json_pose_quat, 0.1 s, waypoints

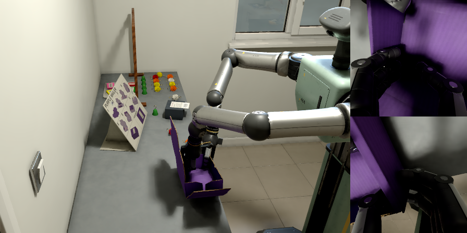R 496 -167 33, 17 23 -96, -30 -92 -27, 5, tips 0 -21 148, 23 -6 132, 0 2 141, -23 -5 136. L 592 -112 60, 9 -22 -97, -14 96 -23, 24, tips 0 22 145, 23 -22 147, 0 -21 147, -23 -20 146. Base. Camera 804 1052 981, -11 -86 -49, -99 12 1
{"right": {"position": [0.496, -0.167, 0.033], "rotation": [0.128, -0.977, 0.161, -0.065], "gripper": 0.005, "thumb": [0.000, -0.021, 0.148], "index": [0.023, -0.006, 0.132], "middle": [0.000, 0.002, 0.141], "ring": [-0.023, -0.005, 0.136]}, "left": {"position": [0.592, -0.112, 0.060], "rotation": [0.038, -0.074, 0.990, -0.112], "gripper": 0.024, "thumb": [0.000, 0.022, 0.145], "index": [0.023, -0.022, 0.147], "middle": [0.000, -0.021, 0.147], "ring": [-0.023, -0.020, 0.146]}, "base": [0.000, 0.000, 0.000]}

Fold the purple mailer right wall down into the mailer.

{"right": {"position": [0.495, -0.165, 0.031], "rotation": [0.122, -0.978, 0.155, -0.062], "gripper": 0.001, "thumb": [0.000, -0.009, 0.145], "index": [0.023, -0.017, 0.125], "middle": [0.000, -0.007, 0.136]}, "left": {"position": [0.592, -0.114, 0.058], "rotation": [0.042, -0.067, 0.991, -0.105], "gripper": 0.025, "thumb": [0.000, 0.022, 0.144], "index": [0.023, -0.023, 0.148]}}
